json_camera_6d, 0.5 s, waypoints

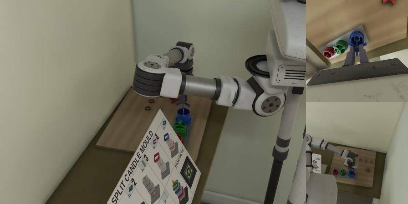R 126 -9 1520, 4 82 57, 45 -52 73, 14. Base. Camera 988, -4 -82 -57
{"arm": {"position": [0.126, -0.009, 1.520], "rotation": [-0.892, -0.228, 0.389, 0.450, -0.521, 0.726], "gripper": 0.014}, "base": [0.000, 0.000, 0.000]}

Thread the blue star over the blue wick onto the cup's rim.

{"arm": {"position": [0.127, 0.017, 1.537], "rotation": [-0.894, -0.227, 0.388, 0.447, -0.522, 0.726], "gripper": 0.010}, "base": [0.000, 0.000, 0.000]}
